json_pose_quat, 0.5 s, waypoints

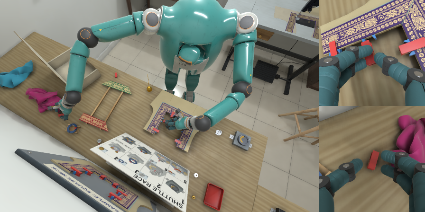R 472 -750 59, 13 -68 -72, -82 -48 31, 26, tips 0 -22 146, 12 21 147, -12 21 146. L 478 -106 55, -23 -61 -76, -70 65 -31, 5, tips 0 12 145, 12 -7 146, -12 -14 147. Base. Camera 742 -144 858, -41 -3 -91, -7 100 0
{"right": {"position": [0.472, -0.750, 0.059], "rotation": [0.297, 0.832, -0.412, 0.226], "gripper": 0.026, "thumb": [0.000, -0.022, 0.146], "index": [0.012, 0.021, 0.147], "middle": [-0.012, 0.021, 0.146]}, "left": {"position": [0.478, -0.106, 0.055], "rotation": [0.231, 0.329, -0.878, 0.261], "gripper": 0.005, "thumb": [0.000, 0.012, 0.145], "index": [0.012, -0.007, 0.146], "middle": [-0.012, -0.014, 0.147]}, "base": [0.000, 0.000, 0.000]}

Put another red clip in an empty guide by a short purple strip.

{"right": {"position": [0.467, -0.760, 0.043], "rotation": [0.299, 0.828, -0.418, 0.224], "gripper": 0.020, "thumb": [0.000, -0.020, 0.146], "index": [0.012, 0.019, 0.147], "middle": [-0.012, 0.019, 0.146]}, "left": {"gripper": 0.000, "thumb": [0.000, 0.010, 0.144], "middle": [-0.012, -0.009, 0.145]}}
